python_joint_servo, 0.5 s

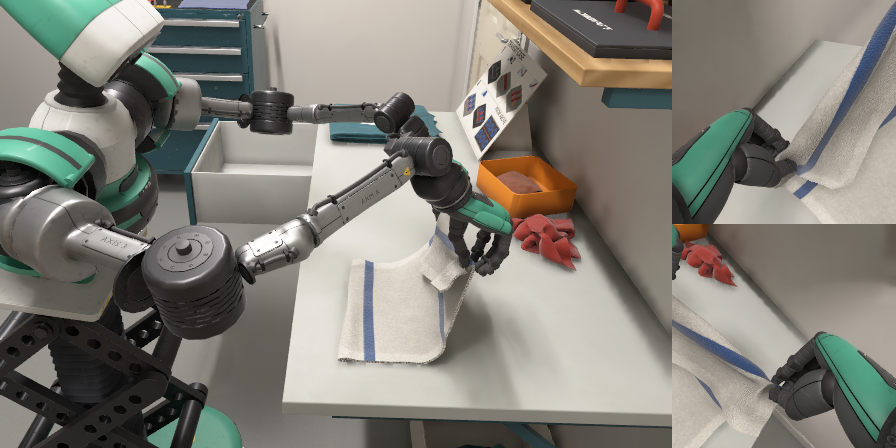R joints 98 35 -78 79 69 -66 30, 668 -123 1017, 4 2 -100, 96 26 4, 0, tips 18 33 124, 22 49 125, 3 47 126, -13 47 122, -28 49 109. L joints 80 32 -61 83 51 -71 30, 662 112 959, 6 -1 -100, -97 25 -6, 0, tips 16 -39 125, 22 -53 126, 3 -49 127, -12 -47 122, -27 -49 109. Torso joints 222. Base. Camera 461 -874 1520, -1 86 -51, 100 2 2
right.servo_j([1.713, 0.618, -1.354, 1.374, 1.203, -1.160, 0.520])
right.gripper.move(0.000)
right.move_thumb(0.018, 0.033, 0.124)
right.move_index(0.022, 0.049, 0.125)
right.move_middle(0.003, 0.047, 0.126)
right.move_ring(-0.013, 0.047, 0.122)
right.move_little(-0.028, 0.049, 0.109)
left.servo_j([1.391, 0.563, -1.060, 1.446, 0.898, -1.231, 0.517])
left.gripper.move(0.000)
left.move_thumb(0.016, -0.039, 0.125)
left.move_index(0.022, -0.053, 0.126)
left.move_middle(0.003, -0.049, 0.127)
left.move_ring(-0.012, -0.047, 0.122)
left.move_little(-0.027, -0.049, 0.109)
torso.move(0.222)
base.move(0.000, 0.000, 0.000)

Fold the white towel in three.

right.servo_j([1.577, 0.483, -1.428, 1.086, 1.140, -0.867, 0.438])
right.move_thumb(0.021, 0.076, 0.100)
right.move_index(0.017, 0.023, 0.111)
right.move_middle(0.005, 0.035, 0.119)
right.move_ring(-0.013, 0.048, 0.122)
right.move_little(-0.028, 0.050, 0.109)
left.servo_j([1.317, 0.459, -1.092, 1.194, 0.822, -0.978, 0.437])
left.move_thumb(0.021, -0.085, 0.097)
left.move_index(0.018, -0.027, 0.113)
left.move_middle(0.006, -0.034, 0.118)
left.move_little(-0.027, -0.050, 0.109)
torso.move(0.220)
